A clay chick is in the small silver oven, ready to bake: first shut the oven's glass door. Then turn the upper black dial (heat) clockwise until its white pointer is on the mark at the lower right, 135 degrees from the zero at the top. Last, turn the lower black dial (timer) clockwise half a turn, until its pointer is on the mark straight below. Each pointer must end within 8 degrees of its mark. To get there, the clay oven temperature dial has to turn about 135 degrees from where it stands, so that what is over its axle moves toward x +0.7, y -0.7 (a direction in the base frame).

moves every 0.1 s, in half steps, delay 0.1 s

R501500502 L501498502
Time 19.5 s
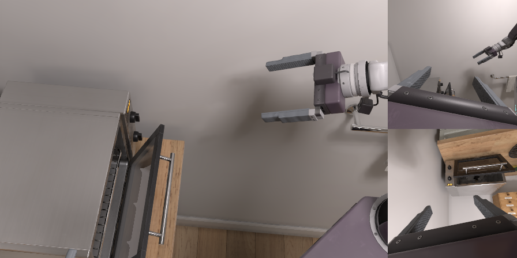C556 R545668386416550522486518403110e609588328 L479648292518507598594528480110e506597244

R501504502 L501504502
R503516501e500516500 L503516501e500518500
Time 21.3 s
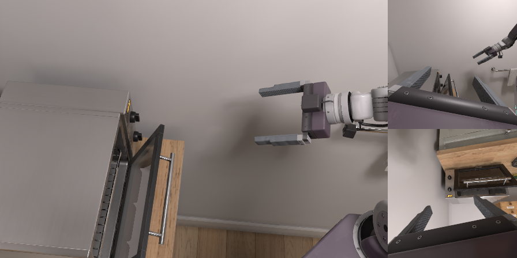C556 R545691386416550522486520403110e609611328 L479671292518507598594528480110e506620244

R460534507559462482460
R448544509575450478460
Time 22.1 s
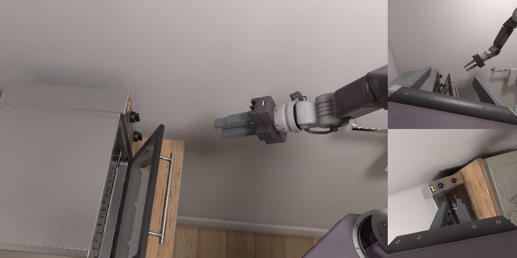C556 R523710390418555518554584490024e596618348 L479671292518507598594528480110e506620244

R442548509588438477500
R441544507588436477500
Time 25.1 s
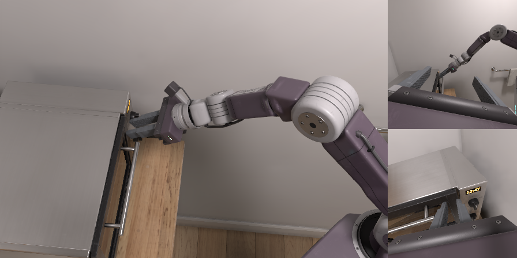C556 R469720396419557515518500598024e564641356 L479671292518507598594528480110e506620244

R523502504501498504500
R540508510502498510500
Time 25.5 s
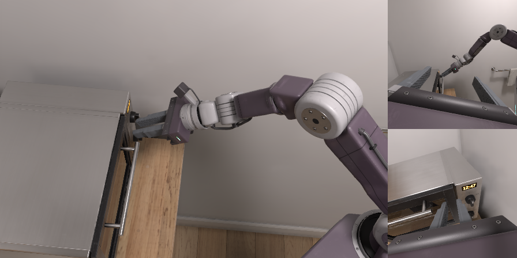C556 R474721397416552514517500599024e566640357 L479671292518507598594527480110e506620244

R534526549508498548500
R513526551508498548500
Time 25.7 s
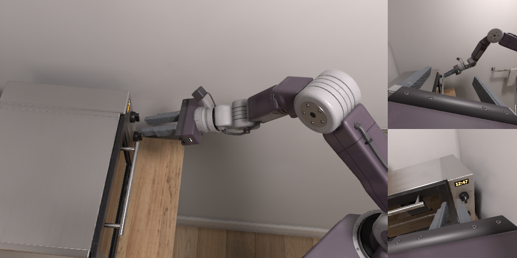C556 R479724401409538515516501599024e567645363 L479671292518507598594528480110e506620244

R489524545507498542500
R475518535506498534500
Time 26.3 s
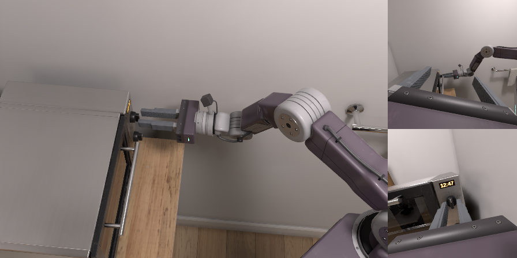C556 R473730411401508514514500599024e565671374 L479671292518507598594528480110e506620244

R494498500
hold
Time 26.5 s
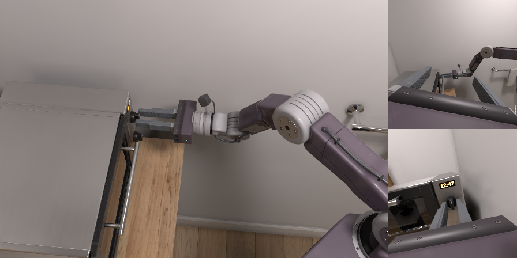C556 R472729411401509514514500599010e564672374 L479671292518507598594528480110e506620244

hold
hold
hold
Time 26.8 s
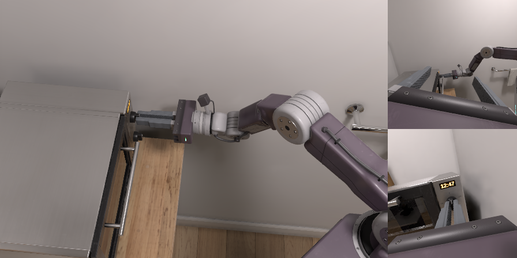C556 R472729411401509513513500599009e564672374 L479671292518507598594528480110e506620244

R503500501475504503500
R503500501447506507500
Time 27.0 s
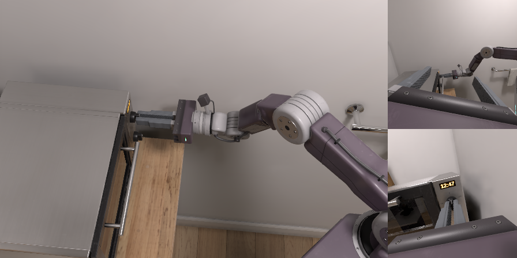C556 R472729411401509513513502599009e564672374 L479671292518507598594528480110e506620244

R503500501421510511500
R503500501403512515500
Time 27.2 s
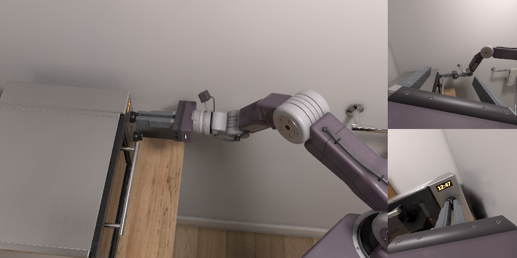C556 R472729411401510513515525596009e564672374 L479671292518507598594528480110e506620244

R503500501393514517500
R503500501391514518500
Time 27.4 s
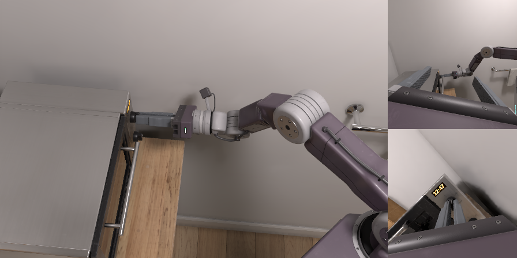C556 R472729411401509513516559579009e564672374 L479671292518507598594528480110e506620244

R503500501390512516500
R503500501390512516500
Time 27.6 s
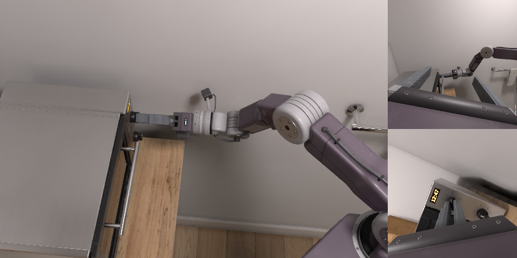C556 R472729411401509513514586550009e564672374 L479671292518507598594528480110e506620244

R503500503390514514500
R503500503390516514500
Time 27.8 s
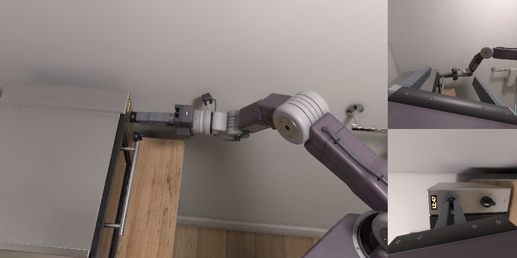C556 R472729411401508512509599512009e564673374 L479671292518507598594528480110e506620244

R501500504392514513500
R501500504395512512500
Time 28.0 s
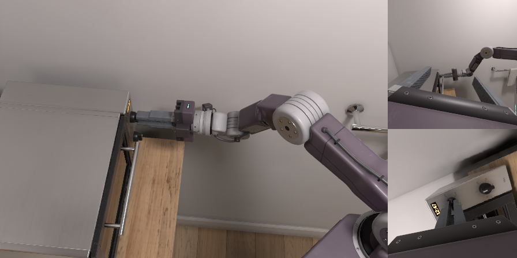C556 R472729411401508513504596472009e564673374 L479671292518507598594528480110e506620244

R501502504416510508500
R501502504442508505500
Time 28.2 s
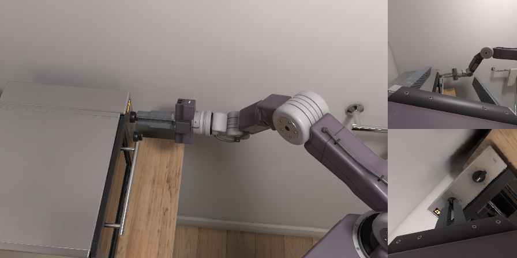C556 R472729411401508513498580440009e564673374 L479671292518507598594528480110e506620244

R501502502470506501500
hold
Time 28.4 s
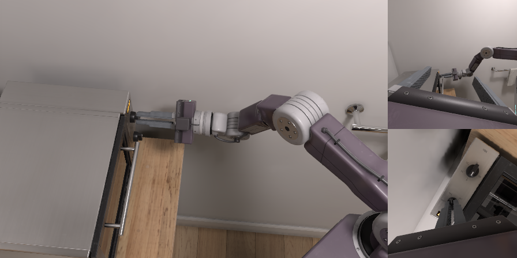C556 R472729411401507513495568427009e564673374 L479671292518507598594528480110e506620244

R501502502499502498500
hold
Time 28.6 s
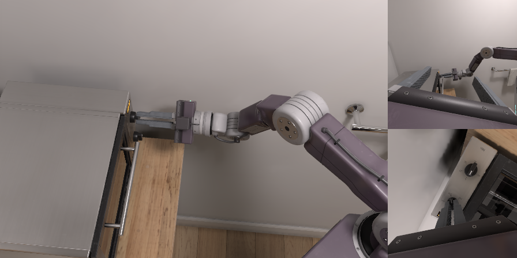C556 R472729411401507514495566425009e564673374 L479671292518507598594528480110e506620244

hold
R503500501500500500500
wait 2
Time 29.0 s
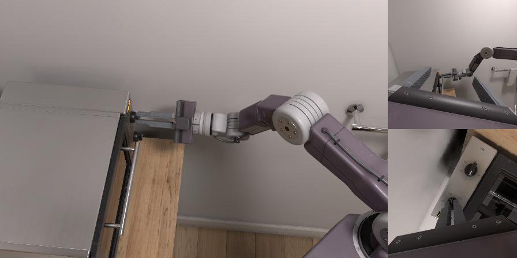C556 R472729411401507514494566425009e564673374 L479671292518507598594528480110e506620244

hold
R503500501502500499515
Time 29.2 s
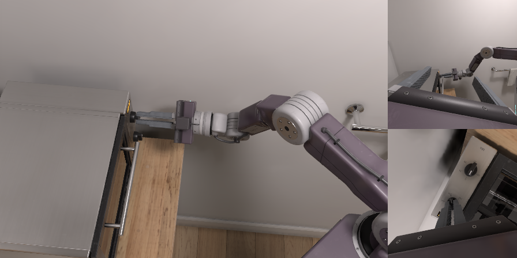C556 R472729411401507514494566425009e564673374 L479671292518507598594528480110e506620244

hold
hold
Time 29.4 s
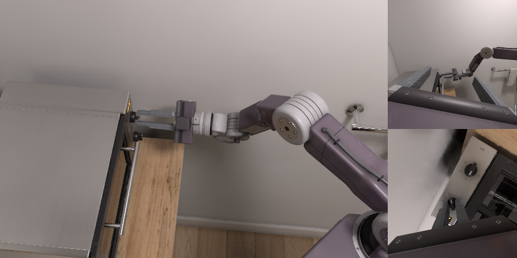C556 R472729411401508514494566425024e564673374 L479671292518507598594528480110e506620244

R502496499
hold
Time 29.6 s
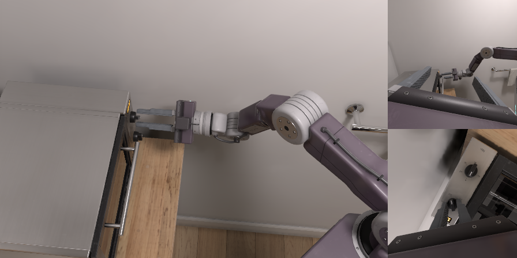C556 R472730411401508514495566425024e564673374 L479671292518507598594527480110e506620244

R516500496507500497500 L504498499
R531506497519500495500
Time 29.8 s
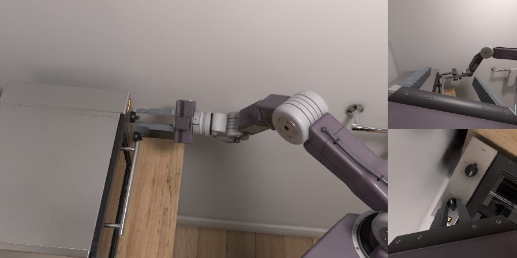C556 R472729411401508514495567426024e564673374 L479671292518507598594528480110e506620244

R538512498548496492500
R536520499581492489500
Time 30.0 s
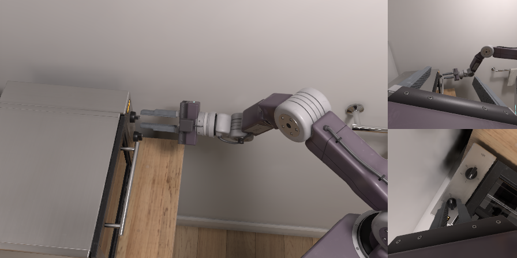C556 R475730411402509515497574433024e565671374 L479671292518507598594528480110e506620244

R531528497601490485500
R526534496608490485500
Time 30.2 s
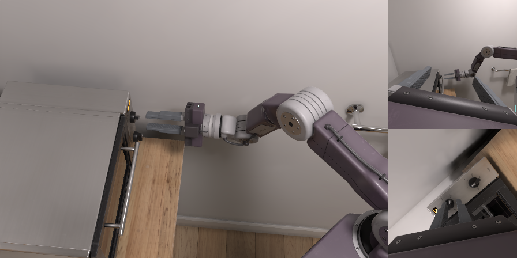C556 R479733411401509514503592461024e566672375 L479671292518507598594528480110e506620244

R518538497610490486500
R513542499612490485500
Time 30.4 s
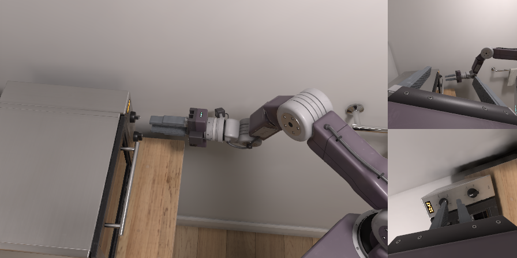C556 R481737410401509514509600500024e567674376 L479671292518507598594528480110e506620244

R506544500611490484500
R500544500611490484500
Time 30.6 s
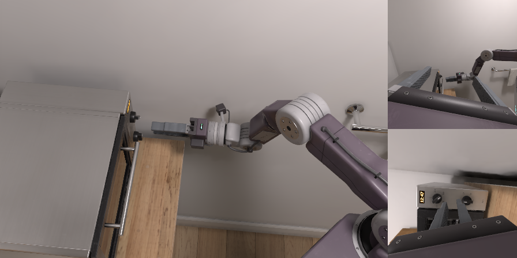C556 R482742410401508514513591540024e567679377 L479671292518507598594528480110e506620244

R491542499611490484500
R485538501610492484500
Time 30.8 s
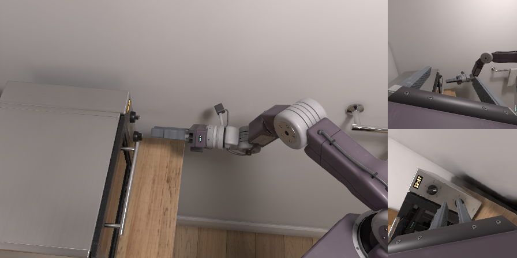C556 R481747411401508514516566573024e567684377 L479671292518507598594528480110e506620244

R481530501599492486500
R478522500585494487500
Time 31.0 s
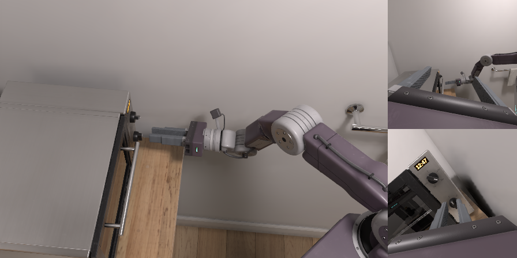C556 R479751411401508514516532593024e567689376 L479671292518507598594528480110e506620244

R475516501555496492500
R474510504
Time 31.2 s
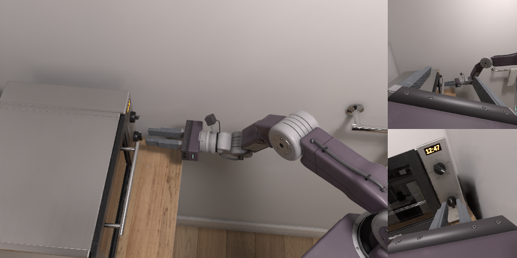C556 R476753411401509514514504599024e566693375 L479671292518507598594528480110e506620244

R479506501
R485502501499502498476
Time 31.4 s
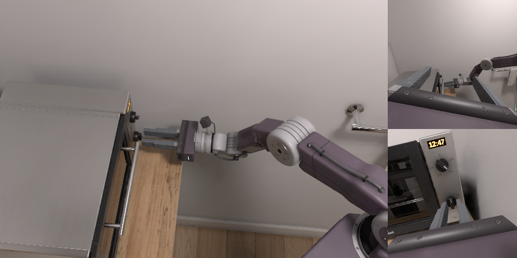C556 R473754411401508514514500599024e565696374 L479671292518507598594528480110e506620244

R494498500
hold
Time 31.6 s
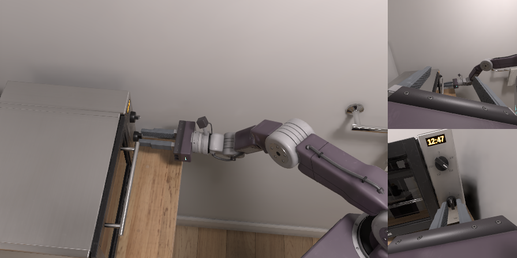C556 R472754411401509514514500599024e564697373 L479671292518507598594528480110e506620244

hold
hold
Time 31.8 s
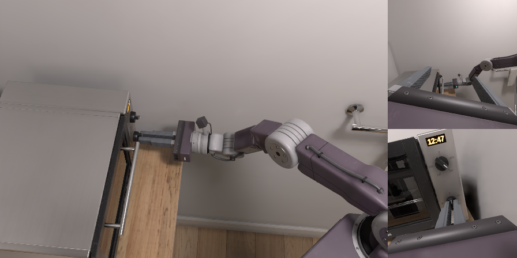C556 R472754411401509514514500599009e564697373 L479671292518507598594528480110e506620244

hold
R503498501476502505500
R503498501448504509500
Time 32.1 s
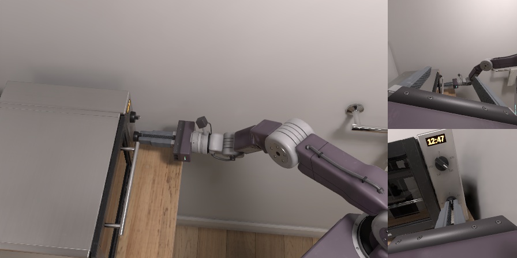C556 R472754411401509514514502599009e564697373 L479671292518507598594528480110e506620244

R503498501420508513500
R503498501401512516500
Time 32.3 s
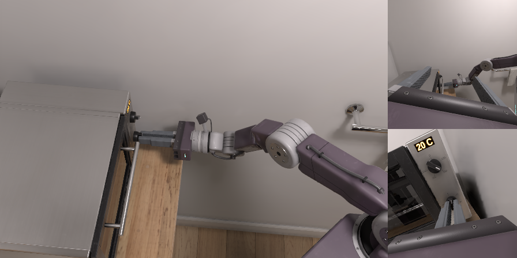C556 R472754411401510512514525596009e565697373 L479671292518507598594528480110e506620244

R503498501393514517500
R503498503391514518500
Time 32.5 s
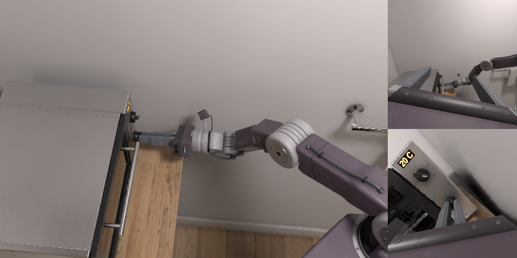C556 R471754411401510512516559579009e565698373 L479671292518507598594528480110e506620244

R503498503390514516500
R503498503390514516500
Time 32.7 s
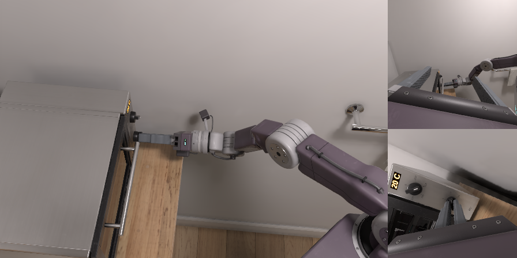C556 R471754411401509512514586550010e565698373 L479671292518507598594528480110e506620244

R503500503390514516500
R503500503390514516500
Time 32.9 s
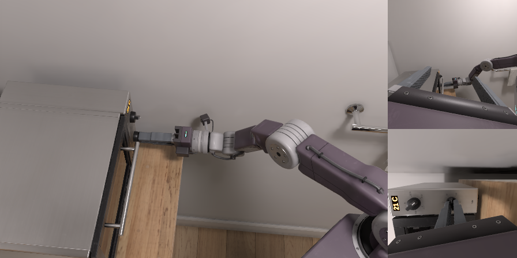C556 R471754411401508512510599512009e565698373 L479671292518507598594528480110e506620244

R501500504390514514500
R501502504391514511500
